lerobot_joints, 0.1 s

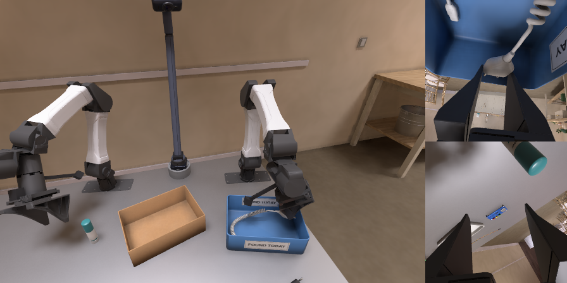R joints -21 -21 126 44 69 2, 322 -334 121, 56 16 -81, 20 93 32, 75. L joints -4 -8 122 54 121 70, 324 370 81, 14 53 -84, -97 23 -2, 34. Camera 759 93 644, -84 6 -54, 8 100 -1
{"right_j1.pos": -20.8, "right_j2.pos": -20.9, "right_j3.pos": 126.4, "right_j4.pos": 44.5, "right_j5.pos": 69.3, "right_j6.pos": 2.0, "right_grip.pos": 100, "left_j1.pos": -3.8, "left_j2.pos": -7.5, "left_j3.pos": 121.9, "left_j4.pos": 53.7, "left_j5.pos": 121.1, "left_j6.pos": 70.0, "left_grip.pos": 46}

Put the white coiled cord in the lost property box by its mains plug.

{"right_j1.pos": -20.8, "right_j2.pos": -20.9, "right_j3.pos": 126.4, "right_j4.pos": 44.5, "right_j5.pos": 69.3, "right_j6.pos": 2.0, "right_grip.pos": 100, "left_j1.pos": -2.9, "left_j2.pos": -12.3, "left_j3.pos": 116.8, "left_j4.pos": 55.8, "left_j5.pos": 120.6, "left_j6.pos": 64.4, "left_grip.pos": 39}
